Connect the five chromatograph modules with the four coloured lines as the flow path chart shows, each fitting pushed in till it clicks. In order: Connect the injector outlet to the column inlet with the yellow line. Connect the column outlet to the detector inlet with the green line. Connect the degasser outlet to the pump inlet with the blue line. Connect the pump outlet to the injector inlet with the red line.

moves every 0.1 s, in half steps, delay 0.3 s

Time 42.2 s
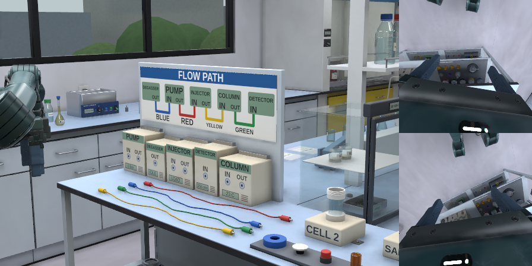C510 R401580577500600500455500589110e412538503 L384595642500600500455500589110e326553688

hold
B503500502
B512499507
B525498514
B538498522
B550498528
B558497533
B563497536
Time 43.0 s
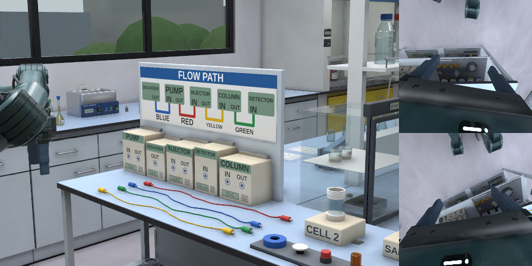C510 R406580581500600501453500588110e418538507 L387595646501600501452500588110e328553690

B566497538
B567497539
B565497538
B560498535
B553498530
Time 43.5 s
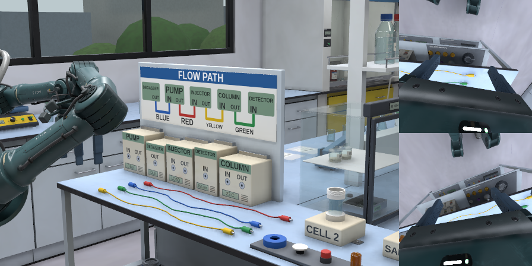C510 R435580610500600500441500581110e458538540 L407595672500600500440500580110e343553708

B544498525
B533498519
B520499512
hold
hold
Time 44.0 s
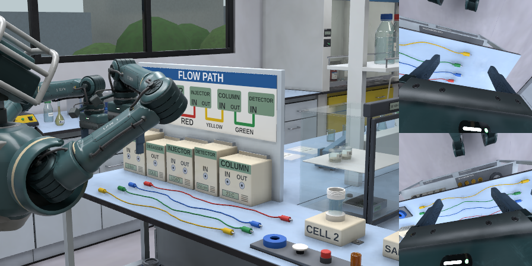C510 R453580634500600500433500574110e484538566 L419595692500600500432500574110e351553721

hold
hold
hold
hold
R500500500500500500460 L500500500500500500460
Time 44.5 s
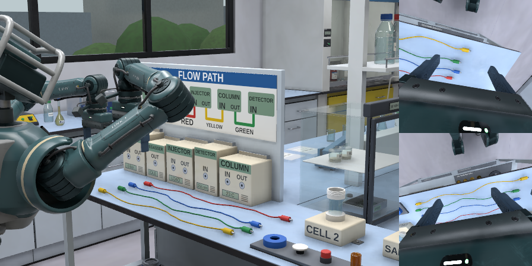C510 R454580636500600500432500574110e485538568 L419595694500600500432500573110e351553722

R504502497500502500460 L500502500500498500460
R509506494502506498460 L502504500502492498460
R520512489503514495460 L502508500504484497460
R532518483505522493460 L502510502505478495460
R543524477505530493460 L504514501507472495460
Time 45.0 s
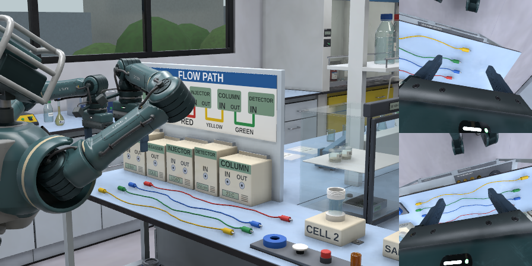C510 R454580636500600500433500574093e485538568 L419596694500600501431500572096e351553722

R549528474507534491460 L506516501509466492460
R552530471506536489468 L506518499511462492466
R554530469504536489500e503516453 L504518501511462494500
R552530469504534489500 L504518501512464496500
R552530469504536487500 L502518502512464496500
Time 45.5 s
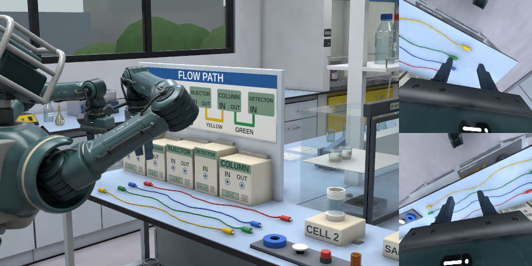C510 R466587629509600505456500590044e488543557 L421599694505599509414500550046e351552722

R552530469502536488500 L502516502512464496500
R554530469502536488500 L502516502512464496500e515486492
R554530469502534488500 L502518502512464498500e520484489
R552528467500534488500 L502518500512462498500
R552528467500536488500 L502518502512462498500
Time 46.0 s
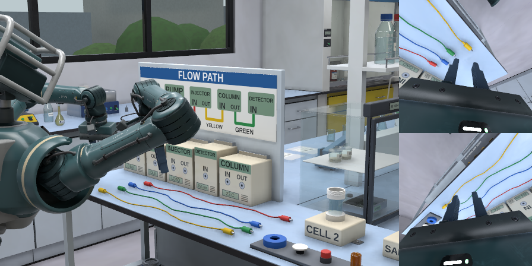C510 R479595621520598503486500599030e488548547 L421604695504598521402500519030e355550721

R552530467498536488500 L502518502512464500500
R552530467498536488500e499512484 L500516500511464502500
R552528467498536488500 L500516500512464502500
R552528467496534488500 L500516500512464502500
R551530465496534488500 L500518500511462502500
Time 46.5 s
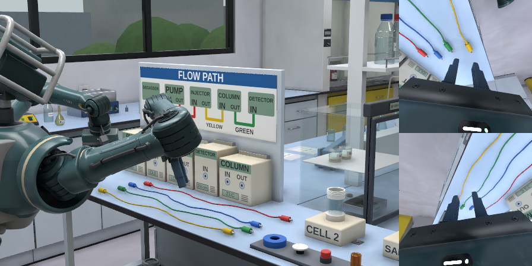C510 R493603613530595494519500598030e489553542 L422609695495595531401500486030e362547718

R551528465496536488500 L500518500511462504500
R549528466494536489500 L498518498511464506500
R549530466492536489500 L498516498511464506500
R548528468492534489500 L498516498509464507500
R544526469494532491500e503504506 L500514498509468507500e530500483
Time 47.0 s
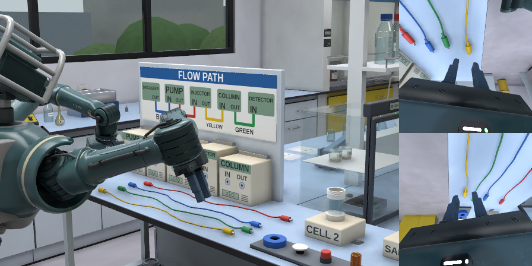C510 R505609605536592482546500589030e489557539 L422613695483591537410500457030e369547715

R538522474495526493500 L500514498507472505500
R527514481495518495500 L500508498507480503500
R517508489497512496500 L498506500503488504500
R507504495 L500502500500494502500
L500502500500498500500
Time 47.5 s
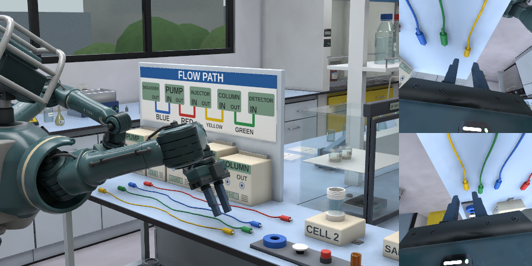C510 R517616597535587467569500573030e490559540 L421616694467587536426500433030e378548711

hold
hold
R498508500 L500508500
R500520502500502500500 L500518500
R501534504 L498530500500498500500
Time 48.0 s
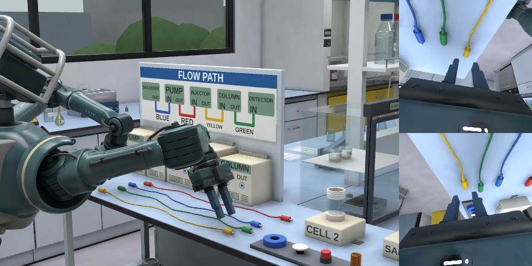C510 R518617596535587465571500570030e490560541 L421617694465587536429500430030e379548711

R501540504498502500500 L498538502
R500536502 L498536502
R500528502 L500528500
R500518502 L500518500
R500510500 L500510500
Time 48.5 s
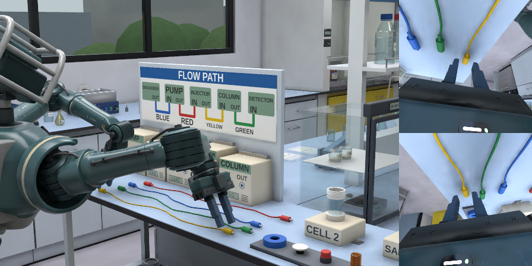C510 R518625596534586463572501569030e492562543 L421624694464587535429500429030e381552712

L500504500
hold
R500500500500500500470 L500500500500500500470
hold
hold
hold
